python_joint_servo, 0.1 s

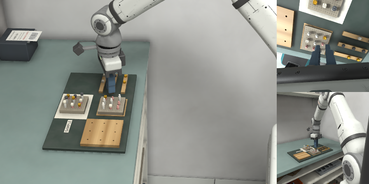R joints 11 40 89 0 51 -44, 648 -118 72, 1 0 -100, 53 -84 1, 12. Torso joints 500. Base. Camera 271 876 815, 23 -78 -58, -96 -27 -2
arm.servo_j([0.198, 0.691, 1.547, 0.001, 0.894, -0.763])
arm.gripper.move(0.012)
torso.move(0.500)
base.move(0.000, 0.000, 0.000)

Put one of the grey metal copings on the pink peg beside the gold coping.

arm.servo_j([0.267, 0.747, 1.452, 0.001, 0.933, -0.849])
